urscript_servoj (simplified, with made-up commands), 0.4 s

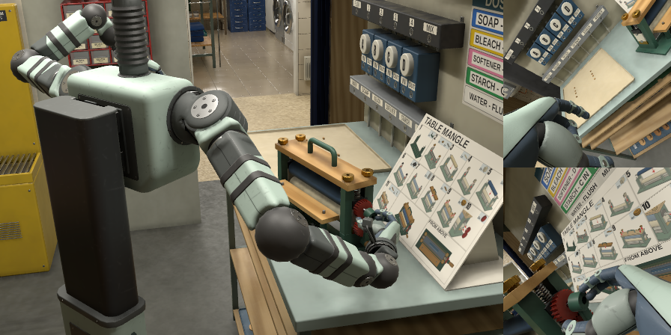R joints 127 125 19 95 -10 -47 -36, 354 -410 976, 43 90 0, 90 -43 1, 37, tips 13 15 104, 21 65 105, 6 64 102, -8 34 55. L joints 141 89 74 120 82 -15 -81, 393 352 1159, 1 1 -100, -88 47 0, 32, tips 12 -11 105, 18 -81 105, 5 -30 61, -11 -81 102. Torso joints 817. Base. Camera -743 -1001 1605, 70 60 -38, 64 -77 -3
right: servoj([2.2195, 2.1873, 0.3375, 1.6656, -0.1684, -0.8173, -0.6327])
right: rq_move(137)
right: set_thumb([0.013, 0.015, 0.104])
right: set_index([0.021, 0.065, 0.105])
right: set_middle([0.006, 0.064, 0.102])
right: set_ring([-0.008, 0.034, 0.055])
left: servoj([2.4549, 1.5521, 1.2940, 2.0934, 1.4331, -0.2569, -1.4159])
left: rq_move(153)
left: set_thumb([0.012, -0.011, 0.105])
left: set_index([0.018, -0.081, 0.105])
left: set_middle([0.005, -0.030, 0.061])
left: set_ring([-0.011, -0.081, 0.102])
set_torso([0.817])
set_base([0.000, 0.000, 0.0000])

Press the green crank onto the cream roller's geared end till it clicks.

right: servoj([2.2295, 2.1738, 0.3013, 1.7265, -0.1586, -0.7738, -0.6540])
right: rq_move(140)
right: set_index([0.019, 0.062, 0.105])
right: set_middle([0.004, 0.063, 0.107])
left: servoj([2.4502, 1.5604, 1.2895, 2.0710, 1.4322, -0.2586, -1.4439])
left: rq_move(154)
left: set_thumb([0.012, -0.010, 0.105])
left: set_index([0.018, -0.082, 0.105])
set_base([0.000, 0.000, 0.0003])
